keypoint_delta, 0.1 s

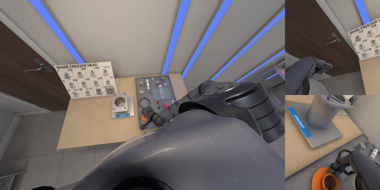R 28 767 210, 0 100 0, -53 0 85, 35, tips 15 21 124, 24 71 126, 6 71 125, -10 40 66, -21 39 59. L -568 257 39, 0 100 0, 48 0 -88, 96, tips 15 12 123, 21 -106 124, 4 -106 125, -13 -107 122, -28 -104 102. Base. Head -29 62. Camera 793, 0 89 46, 100 0 0

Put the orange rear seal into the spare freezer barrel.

R500500500491500515509500485t502521494i499489497m500490496r500500497l501500497 L500500500 B500500500
